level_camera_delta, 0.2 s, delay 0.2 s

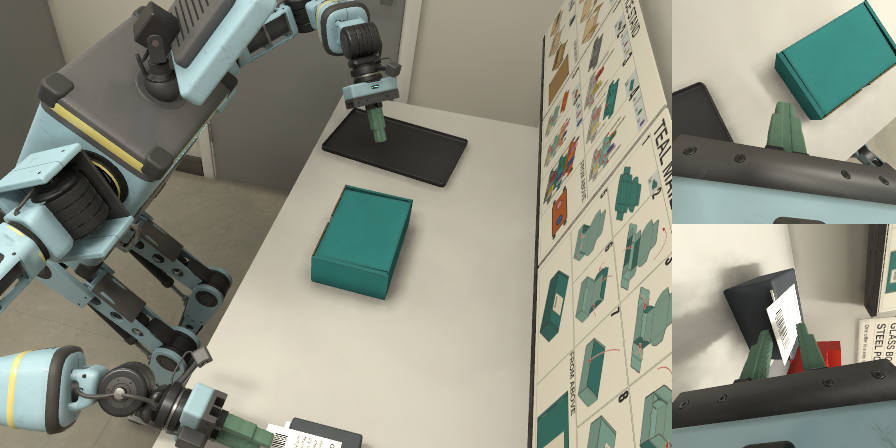R -74 810 397, 93 30 -23, 29 -95 -8, 30. L 129 722 1066, 26 82 -51, -89 -1 -46, 0. Base. Camera 893, 3 68 73, 100 -4 0

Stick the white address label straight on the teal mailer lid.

R500500500500500500470 L500500500500500500501 B500500500
